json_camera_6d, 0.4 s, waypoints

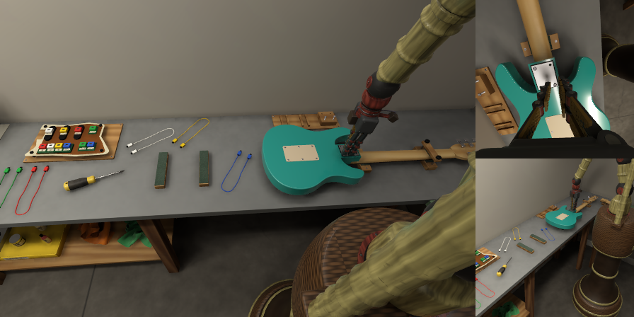R 403 -38 959, -3 62 78, -11 77 -62, 17. Base. Camera 832, 3 -62 -78
{"arm": {"position": [0.403, -0.038, 0.959], "rotation": [0.993, 0.105, -0.049, -0.113, 0.774, -0.623], "gripper": 0.017}, "base": [0.000, 0.000, 0.000]}

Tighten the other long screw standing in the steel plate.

{"arm": {"position": [0.402, -0.037, 0.967], "rotation": [0.659, -0.573, 0.487, 0.751, 0.530, -0.393], "gripper": 0.017}, "base": [0.000, 0.000, 0.000]}
